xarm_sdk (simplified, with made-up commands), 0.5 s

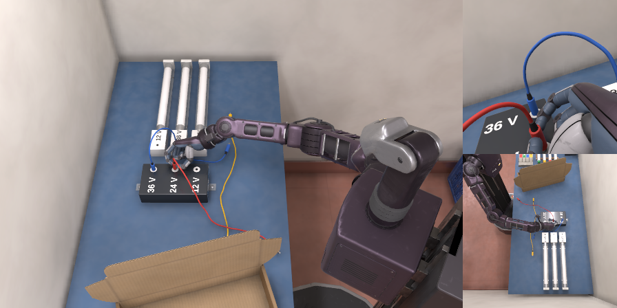R 630 -84 68, 1 83 -56, 100 0 2, 2, tips 16 28 90, 18 48 91, 5 38 52, -9 36 47, -18 35 42. Base. Camera 74 487 1211, 31 -50 -81, -86 -51 -1
arm.set_servo_cartesian([630.5, -83.6, 67.9, 177.9, -56.0, 91.8])
arm.set_gripper_position(19)
arm.move_thumb(15.6, 28.2, 89.9)
arm.move_index(18.3, 47.7, 91.1)
arm.move_middle(5.3, 37.5, 52.4)
arm.move_ring(-8.5, 36.3, 47.0)
arm.move_little(-18.3, 35.3, 42.3)
base.move(0.0, 0.0, 0.0)

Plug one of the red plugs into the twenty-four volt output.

arm.set_servo_cartesian([629.1, -83.6, 61.7, 178.0, -56.0, 91.8])
arm.set_gripper_position(0)
arm.move_thumb(18.7, 53.3, 73.2)
arm.move_index(21.4, 25.9, 73.0)
arm.move_middle(5.3, 37.6, 53.1)
arm.move_ring(-8.6, 36.5, 47.0)
arm.move_little(-18.3, 35.3, 43.3)
